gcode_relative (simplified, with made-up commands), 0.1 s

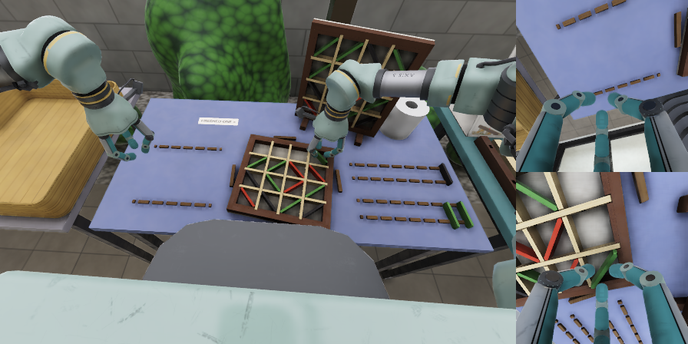R 533 -159 59, -2 2 -100, 59 -80 -2, 24, tips 0 -20 147, 18 10 146, -18 10 146. L 414 328 176, 0 0 -100, 21 -98 0, 21, tips 0 18 147, 17 -9 147, -16 -9 147. Base. Camera 96 6 602, 54 4 -84, 7 -100 0

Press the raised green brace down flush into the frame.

T1 G91 G1 X0.4 Y0.4 Z-4.4 A0.0 B0.0 C0.0 S24.6
T2 G91 G1 X0.0 Y0.0 Z0.0 A0.0 B0.0 C0.0 S20.5
